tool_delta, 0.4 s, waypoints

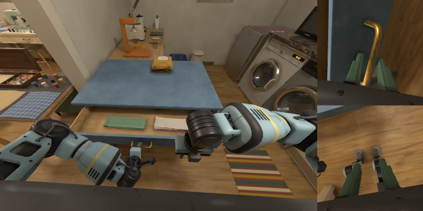R 111 448 139, 1 100 0, 100 -1 -6, 34. L -105 618 238, 4 61 79, -4 79 -61, 25. Base. Head 3 48. Camera 1333, 0 74 67, 100 0 0

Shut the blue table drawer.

R501500500 L499501500500500500494 B500500500
